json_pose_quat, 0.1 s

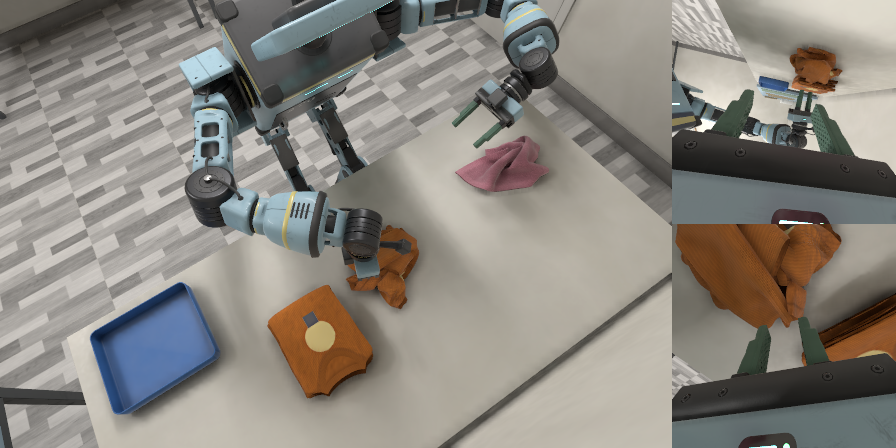R 609 -163 112, -2 1 -100, 93 -36 -2, 35. L 480 234 190, 1 -87 -50, 100 1 0, 70. Base. Camera 867 -329 999, -40 17 -90, 52 85 -7
{"right": {"position": [0.609, -0.163, 0.112], "rotation": [0.010, -0.825, -0.565, 0.003], "gripper": 0.035}, "left": {"position": [0.480, 0.234, 0.190], "rotation": [0.356, 0.609, 0.614, -0.353], "gripper": 0.070}, "base": [0.000, 0.000, 0.000]}

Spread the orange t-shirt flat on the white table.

{"right": {"position": [0.604, -0.164, 0.098], "rotation": [0.010, -0.796, -0.605, 0.003], "gripper": 0.022}}
